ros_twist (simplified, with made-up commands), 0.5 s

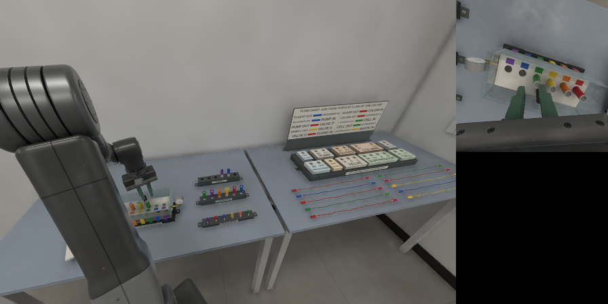R 484 -138 146, 0 -1 -100, 13 99 -1, 21. Base. Camera -103 -59 691, 62 -55 -56, -67 -74 0

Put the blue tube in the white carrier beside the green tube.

twist: {linear: {x: -0.024, y: -0.216, z: 0.009}, angular: {x: 0.01, y: 0.00, z: 0.00}}
gripper: {position: 0.021}
cmd_vel: {linear: {x: 0.000, y: 0.000}, angular: {z: 0.000}}
